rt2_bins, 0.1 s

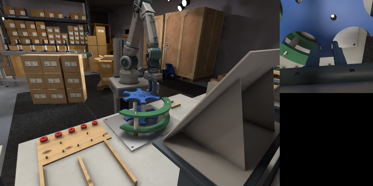R 381 44 171, 0 0 -100, -97 -24 0, 25. Base. Camera 1098 -338 470, -86 36 -36, 38 93 2

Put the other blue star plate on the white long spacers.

0 128 128 127 128 128 128 255 128 128 128
